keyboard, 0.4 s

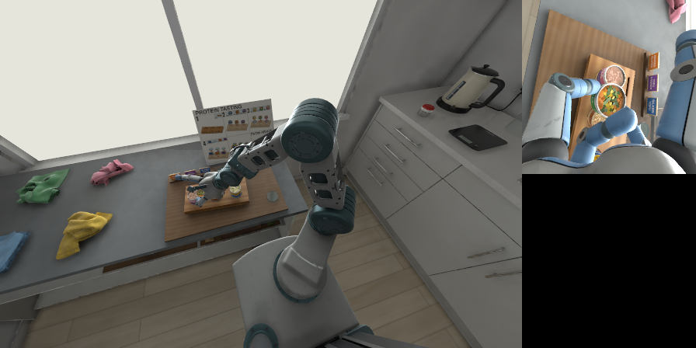R -246 632 389, -62 77 18, 27 -1 96, 47, tips 0 -31 157, 116 0 144, 0 34 160, 23 0 99. Base. Camera 765, 0 79 61, 100 0 0

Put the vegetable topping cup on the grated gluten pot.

> d33 f26 w30 x15
